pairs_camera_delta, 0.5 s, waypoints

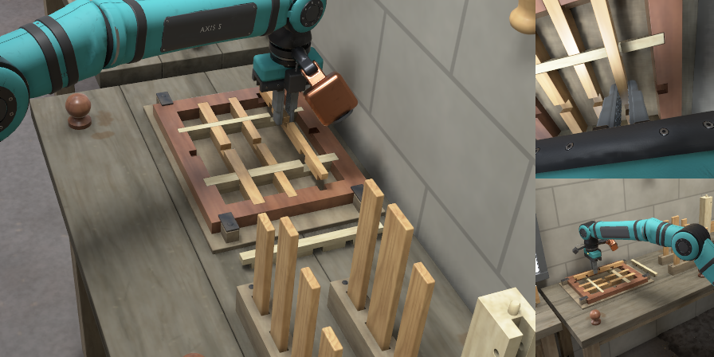R 28 -111 1573, -6 77 63, 93 -18 31, 11. Camera 1662, 5 -78 -63

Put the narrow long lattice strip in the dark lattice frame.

position x=-2 y=+18 z=+15 grip=-11
